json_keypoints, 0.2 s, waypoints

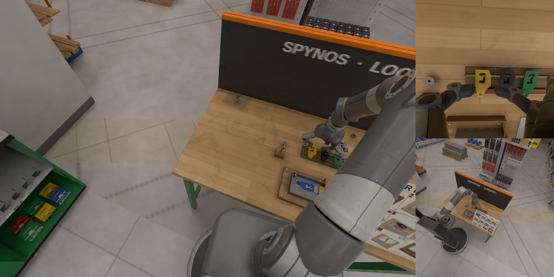R 618 -190 902, 0 -4 -100, -11 -99 4, 37, tips 0 -32 158, 30 125 157, 0 29 160, -30 125 157. Base. Head 17 58. Camera 7 177 1735, 51 16 -84, 29 -96 0
{"arm": {"points": [618.3, -185.4, 1022.2, 621.7, -161.2, 901.3, 615.2, -218.1, 903.3], "thumb": [0.0, -31.6, 157.9], "index": [30.3, 124.5, 156.9], "middle": [0.0, 29.1, 160.2], "ring": [-30.3, 124.8, 156.9]}, "base": [0.0, 0.0, 0.000], "head": [0.297, 1.004]}

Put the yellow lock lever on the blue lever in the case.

{"arm": {"points": [618.4, -185.4, 1019.1, 621.9, -160.3, 898.1, 615.1, -219.1, 900.2], "thumb": [0.0, -32.6, 157.9], "middle": [0.0, 31.1, 160.2], "ring": [-30.3, 124.9, 157.2]}}
